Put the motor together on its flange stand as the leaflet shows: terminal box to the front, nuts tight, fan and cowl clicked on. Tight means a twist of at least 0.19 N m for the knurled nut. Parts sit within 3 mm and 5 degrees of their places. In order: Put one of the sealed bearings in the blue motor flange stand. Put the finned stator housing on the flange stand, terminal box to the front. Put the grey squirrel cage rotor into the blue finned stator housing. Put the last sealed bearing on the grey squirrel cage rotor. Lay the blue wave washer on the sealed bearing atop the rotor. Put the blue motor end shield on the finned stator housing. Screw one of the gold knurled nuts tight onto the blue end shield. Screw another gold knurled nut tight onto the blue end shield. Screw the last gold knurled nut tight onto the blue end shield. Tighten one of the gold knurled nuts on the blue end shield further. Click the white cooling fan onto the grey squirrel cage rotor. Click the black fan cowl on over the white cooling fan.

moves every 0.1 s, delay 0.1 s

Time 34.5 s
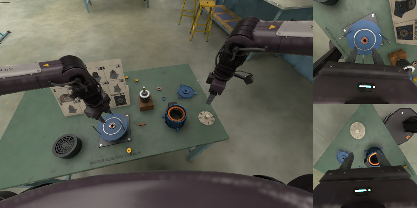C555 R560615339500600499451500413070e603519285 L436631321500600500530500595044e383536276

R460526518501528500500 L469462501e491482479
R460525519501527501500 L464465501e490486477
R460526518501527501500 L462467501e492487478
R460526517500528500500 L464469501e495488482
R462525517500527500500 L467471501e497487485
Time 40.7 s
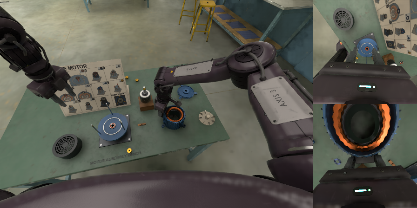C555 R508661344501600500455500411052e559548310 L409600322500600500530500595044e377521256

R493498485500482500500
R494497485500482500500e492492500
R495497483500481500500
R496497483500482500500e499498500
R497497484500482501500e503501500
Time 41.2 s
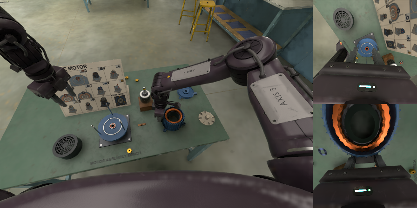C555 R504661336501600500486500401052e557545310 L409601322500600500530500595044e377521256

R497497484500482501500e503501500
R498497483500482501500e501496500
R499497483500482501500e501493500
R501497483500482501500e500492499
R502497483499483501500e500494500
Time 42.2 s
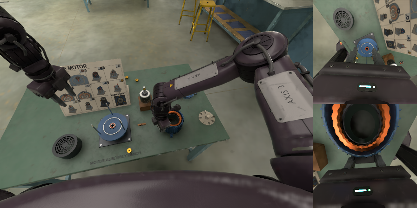C555 R505661320500600500548500412052e560542310 L409600322500600500530500595044e377521256

R508497484500483500500e507498499
R509497485500483500500e511504499
R510497485500483500500e514506499
R510497486500483500500e513505499
R511497487499483500500e517506498
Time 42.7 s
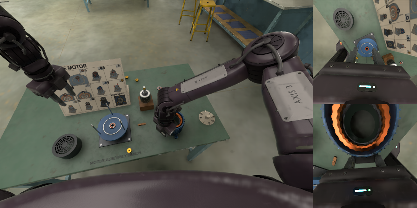C555 R509661312500600500573500432052e565542309 L409600322500600500530500595044e377521256

R512497489499483500500e517507497
R512497489500483500500e515506497
R510497492500486500500e511505498
R507497494500490500517e509504498
hold
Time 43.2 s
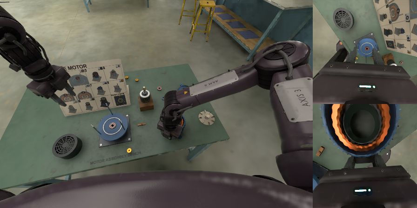C555 R515661307500600500589500455052e573546308 L409600322500600500530500595044e377522256

R501497498499497500500
hold
hold
hold
R502500499500500500500
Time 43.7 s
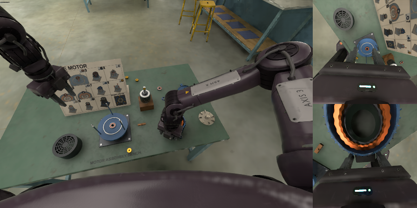C555 R515660307500600500591500458069e575546308 L409600322500600500530500595044e377521257

hold
hold
hold
R501493499 L507501499500501500467
R501484499 L515504501
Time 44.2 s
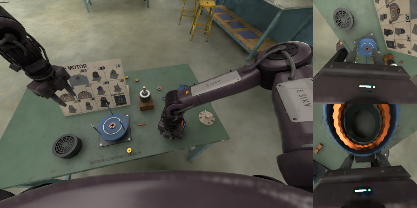C555 R515660307500600500591500458069e575546308 L409600323500600500530500595044e377521257

R502472500 L527509503
R504463500500502500460 L538513504501501500500
R510467501500511500460 L545515505501502500500e518493528
R517476502500522500460 L547516505500502500500e522493531
R521486503500530500500 L548516505500502500500e524496532
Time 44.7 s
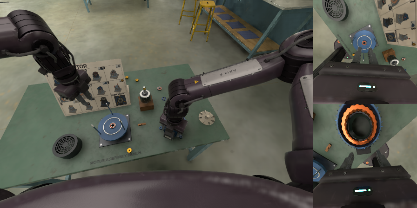C555 R518645308500600500585500448069e581538305 L427607325500600500533500594013e383519266

R523491504500534500460 L548516505500502499500e526500532
R524493504500535500460 L547516505500502499500e528502532
R525494504499535500500 L547517505501502500500e531504532
R526495504499535499500 L547516506501502500500e533505531
R526495503500535499500 L547516506500502499500e535507529
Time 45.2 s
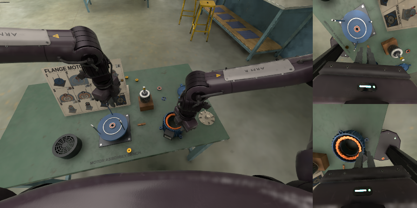C555 R531640310500600499536500407012e594537298 L453616329499600500536500593011e397518284

R525494504501535500500 L547517505500502499500
R524495504500535500500 L546518505501502500500
R519497504500535500500e513502489 L546517505501502500500
R514501504500532499500e507502494 L545518505500502499500
R506507506500521499500e500505501 L545519506500502499500
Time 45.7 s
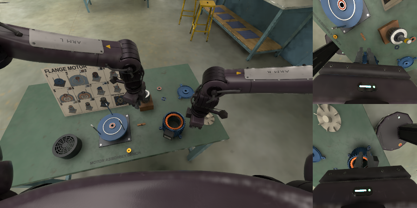C555 R542638313500600500470500405012e605539290 L478627332500600500540500592011e417524298

R499512506500510500500e494506506 L543520505501502500500
R495510505e493504507 L542521504501502500500
R495506502e495504505 L539522501
L530519497
L518516495
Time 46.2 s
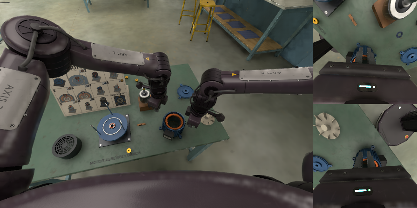C555 R542643316500600500457500410012e603541291 L503639334500600500543501590011e443535305

L509511496
L504506497
L501502498
hold
L499499499500501500500
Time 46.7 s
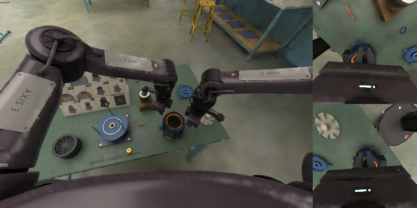C555 R542643316500600500457500410012e604541291 L506643333500600500543500591011e446538305

L499499499
hold
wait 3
R498500499 L497500499
R497499499 L496500499
hold
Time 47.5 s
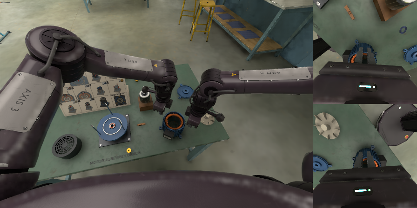C555 R542643316500600500457500410012e603541292 L505643333500600500543500590011e446538305

hold
hold
R498504498 L498502498
R496510497 L497508497
R496518497 L496517497
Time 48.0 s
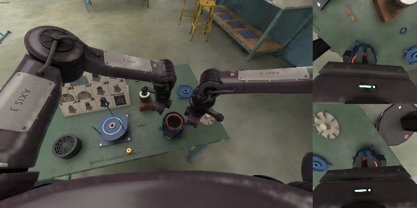C555 R541644316500600500457500410012e603542292 L505644333500600500543500590011e445538305

R496525498 L496525497
R497530498 L497529497e507516501
R499530498 L499530498
R499525499 L499525499
R499518499 L499519498
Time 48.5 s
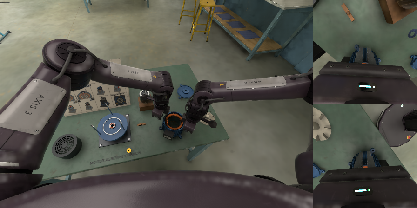C555 R540658315500600500457500410012e600549295 L504657332500600500543500590011e448546306

R496509500 L502509498
R493503501 L505502497
R489500504 L509500494
R487499505e486500509 L511500493
R485499506 L510499493500500499500
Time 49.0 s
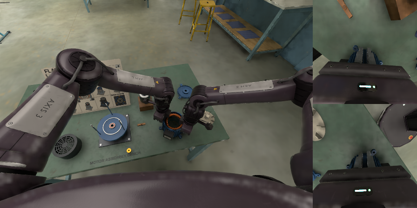C555 R538663316500600499457500410012e597553297 L506663332499600500543500590012e451550306

R483499507 L513499492
L514499492
hold
hold
R483494507 L513495492
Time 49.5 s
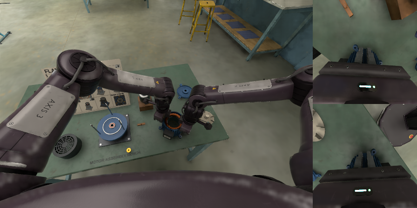C555 R538663316500600499455500411012e596552298 L505663332499600500542500591012e450550306

R483489507 L513490492
R481479506 L510479490500501499500
R478467504501497500500 L508468487
R472460501501495500500 L501461483500499499500
R467458500501493501500e480480512 L495460481500497499500e485474499
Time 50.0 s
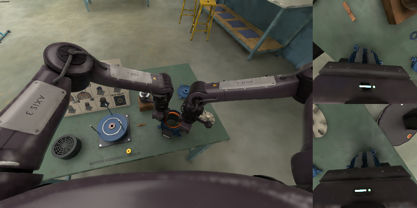C555 R534655314501600499457499410012e595548297 L501654329499600501539500592012e443544305

R463459501501492501500 L492461482499497498500
R461461502501492500500 L491462483499497498500
R461461502501493500500 L490463483499497499500
R461461501502493501500e470474512 L491462483499497499500
R461460500502492501500e466468511 L491461482499497499500
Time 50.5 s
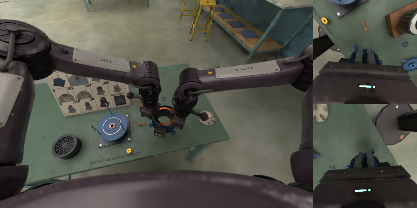C555 R524639313501600498465498406012e590541300 L490639324499600500530500595012e430534303

R461460499502492500500e466471510 L491461482500497499500
R460460499502492501500e465468506 L491462483500498499500
R460461499502492501500e465468504 L492462485499498499500
R460461499502492501500e466474503 L492461485499498499500
R460461499502492501500e466472500 L492462486500498499500
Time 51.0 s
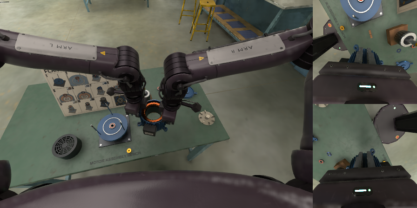C555 R512623311501600498476499403012e580527302 L476622319499600500520500598012e414525296

R462464498502493501500e466469497 L495465487500498499500e490480486
R466468498502494501500e470475497 L499469488500499499500e497475487
R471475499501494501500e475485499 L504476491500501499500e503480491
R476481501 L510482494499502500500
L515487496500502500500
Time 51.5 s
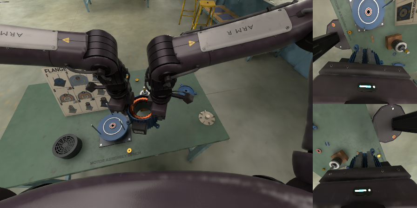C555 R502611309501600498483498402012e572516301 L467610315500600500512500599012e404516287

R483490502 L517490497500503499500
hold
hold
B500500501
B504502509
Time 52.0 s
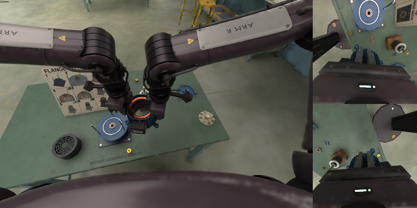C555 R502610309501600498483498401012e571515301 L466610314499600499511501599012e403515285

B510505524
B516508541
B521511554
B524513563
B525514565
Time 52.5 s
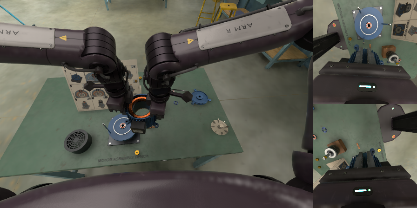C555 R501610310501600498483498401012e570516301 L466610314499600499511501599012e402515285

L516491495 B524513563
B521511556
B516509544
B511506528
B505502511
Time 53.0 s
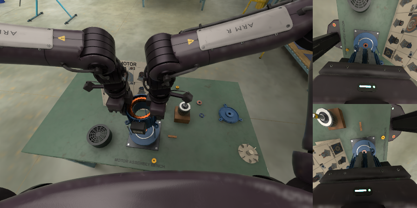C555 R502610309501600498483498401012e573515298 L466610314500600499511501599012e405515285

hold
hold
hold
R482491502
hold
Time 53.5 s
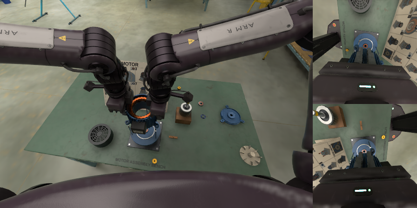C555 R502610309501600498483499401012e570515301 L466610314499600500511501599012e402515286

L516492498
hold
hold
hold
hold
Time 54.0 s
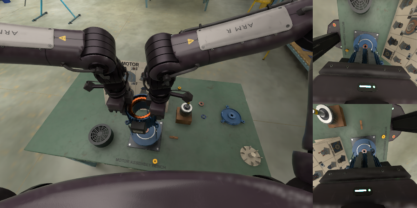C555 R502610309501600498483498401012e571515301 L466610314499600499511501599012e403515285

hold
hold
R484493502 L518494498
R484496503 L518497499
R484500504 L518500500
R484501504502498501500 L518502501501504499500
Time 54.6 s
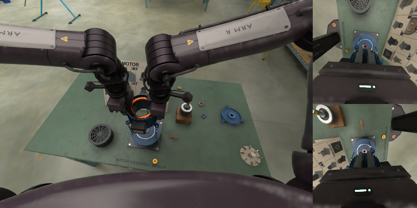C555 R502611310501600498483498401012e570516301 L466611315499600499511501599012e403516286

R484499504 L518500500
R484496502 L518497498
R484493501
hold
R484491501
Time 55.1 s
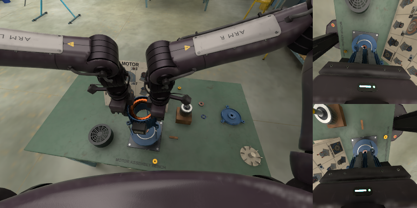C555 R502615310501600499482499402012e570518302 L466615315499600500512500599012e404518287

L518492497
hold
hold
hold
R482494500501498501500 L517494496500505499500
R481497498501499501500 L516498496
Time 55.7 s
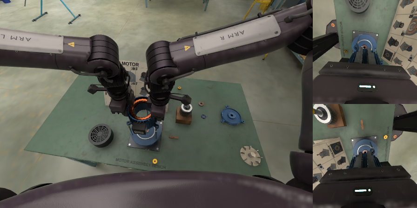C555 R502615310501600499482499402012e570518302 L466615316499600500512500599012e404518287

R482499499 L516501496501505499500
R483500500 L517501497
R483501501501498501500 L517502497
R484502501 L518503497
R484505501 L518505497
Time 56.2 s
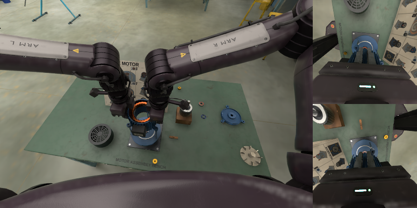C555 R501620310501600499481499402012e568521303 L466620315499600500514500599012e404520289

R484508501 L518509497
R484512502 L518513497
R483515502 L518516497
R483516501e481508505 L517516497e516507512
R483515501 L518516497e517507512
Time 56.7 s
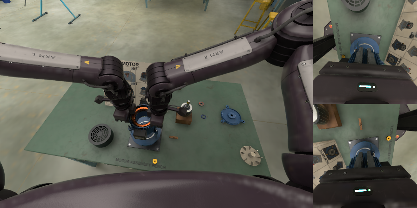C555 R501632309501600499481499402012e566527306 L466631315499600500514500599012e405526292

R484515501 L518516497e517510512
R484515501 L518516496e516511511
R484514502 L518515497
R484512502 L518512497
R483506501 L518507497
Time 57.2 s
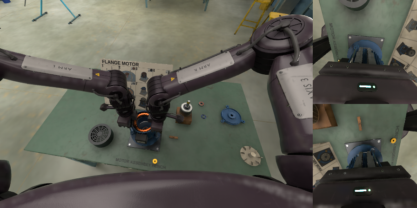C555 R502645309501600499481499402012e563534308 L466644315499600500514500599012e408532295

R484501501 L518502497
R483499501 L518499497
R484497502 L518498497
R484497501 L518498497
hold
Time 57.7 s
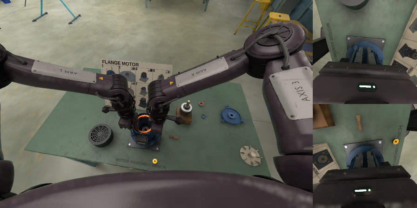C555 R501649310501600499481499402012e562538309 L466648316499600500514501599012e409536297

R483495500
hold
hold
R486494499 L514495495
R489494498 L511495496
R496494497 L505496497
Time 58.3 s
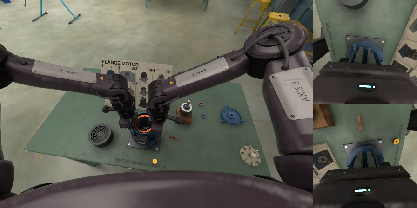C555 R501649310500600499480499402013e562538308 L466649316499600499514501599012e409536296

R502494496 L499496498
R505495496 L495496498
R508498497 L493497499
L496499501
hold
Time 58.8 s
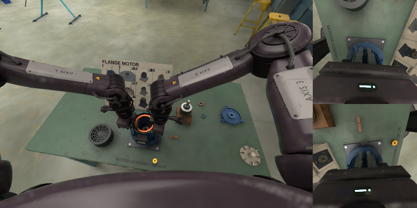C555 R503648310500600500482500402012e564537309 L464648316500600500517500599011e407535296

hold
hold
hold
hold
R501499499 L501498499
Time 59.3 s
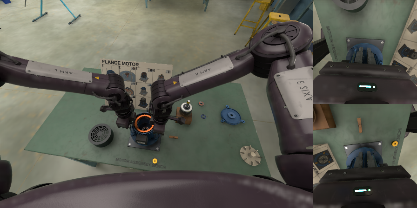C555 R503648309500600500483500402012e564537309 L464648316500600500517500599011e407535296

R502499499 L502498499
L502499499
hold
hold
R501492499e500493499 L500492499
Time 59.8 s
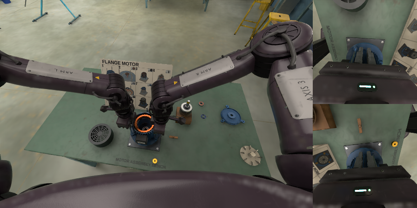C555 R504648309500600500483500402012e565537309 L464648316500600500517500599011e407535296

R501484499e503489498 L500483499
R500472499e506483496 L501470499e497482494
R501461499500500500528e508477493 L500460498e495476491
R504455502e512473491 L495454499e490475486
R509457506500498500500 L488454500e485478482
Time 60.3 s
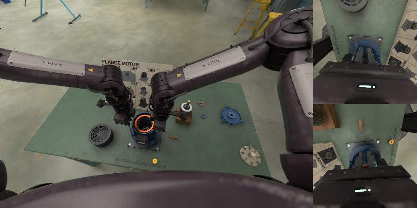C555 R504636309500600500483500402012e567529307 L464636316500600500517499599011e405528293

R520469516500493500500 L474462502e479483477
R531482525500488500500 L462472504
R537490530499487500500 L456478505
R538493531500487500500 L454479505
R538493531500487500500 L454479504
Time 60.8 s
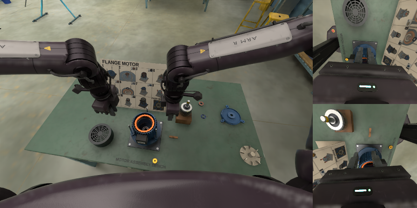C555 R516622320500600499498499400040e580520300 L448617318501600500517499599011e391520279

R538493531500487500500e514494490 L454479503e481498473
R537493530501487500500e511495492 L454480504
R536495529501487499500e512506496 L455480504
R528500522500490499500 L457480504
R519505514500494500500 L461482504
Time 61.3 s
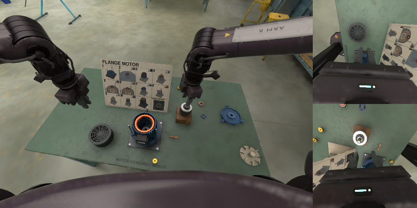C555 R536619338500600500522500403040e590519295 L423606321501600500517500599011e380521262

R510506507501497500500 L470487503
R504506501 L481491501
R501503499 L492495499
R501501499500500500500
hold
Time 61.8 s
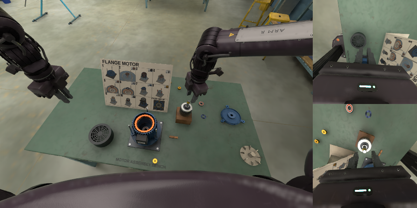C555 R542621342500600500528500404040e592521295 L408600322501600500517500599011e377522256

hold
hold
L501499499
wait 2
R499506499e500509504
R499513499e500517507
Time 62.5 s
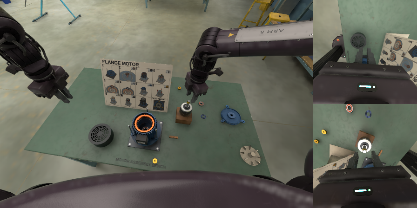C555 R542621342500600500528500404040e591521295 L409600323500600500517500599011e377522256

R499518499
R500520499
R500521499
R500521499
R501518498
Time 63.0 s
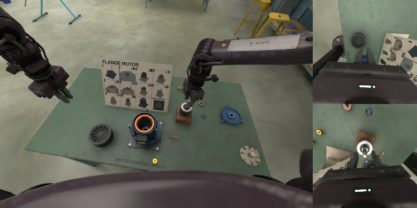C555 R541632342500600499528499404040e591528298 L409600323500600500517500599011e377522256

R501514499
R501508499
hold
hold
R501499499500500500460
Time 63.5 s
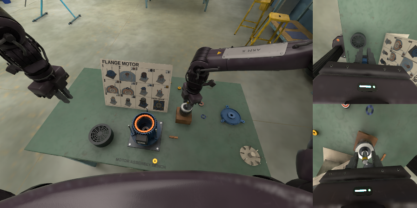C555 R541638342500600500528500404040e590532300 L409600323500600500517500599011e377522256

R501499499
hold
hold
hold
hold
hold
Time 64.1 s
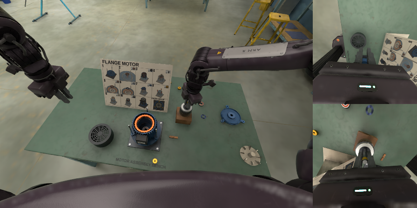C555 R541638342500600500528500404014e590532300 L409600323500600500517500599011e377522256

hold
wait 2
R501497499
R501494499
R501488499
R501481499
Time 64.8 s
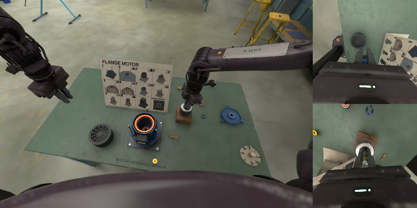C555 R541638341500600499528500404014e591532299 L408600322500600500517500599011e377522256

R500473498
R500464498
R498462497e497483496
R496465497e496484497
R491468495e495487498
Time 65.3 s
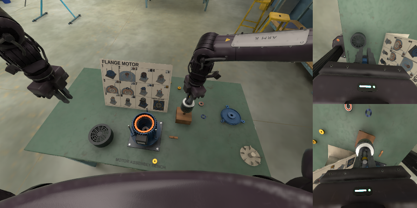C555 R540624341500600499528499404014e592526296 L408600322500600500517500599011e376522256

R486468494501499500500e493487499
R480468490e490486500
R476467487500499500500e487486501
R474467485500498500500e485486501
R473467486e483480499
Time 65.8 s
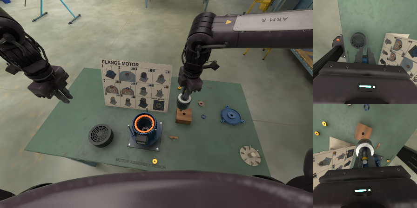C555 R531609336501600499530499405014e589519295 L408600322500600500517500599011e376522256

R473467487501499501500e480475496
R473467486501499501500e480477496
R472470484500498500500e477477495
R469473484500498500500e474479496
R466479483e474486499
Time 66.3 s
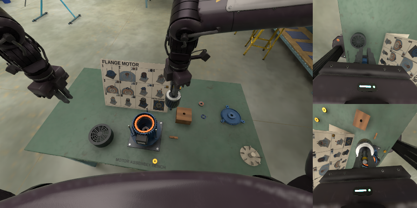C555 R513594328501600499533499406014e577505293 L409600322500600500517500599011e377522256

R463484481501499501500e473492502
R461489479500498500500e470496504
R462493480500498500500e468498505
R465496481e470499505
R469499483500499501500e473501504
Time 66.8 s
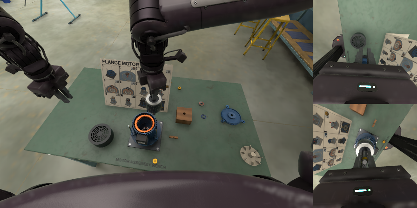C555 R494591319501600499535499406014e565503294 L409600322500600500517500599011e377522256

R478507486e478505505
R486514491500499500500e483509506
R495519495e488511507
R500521498e492512507
R502521498e494511507
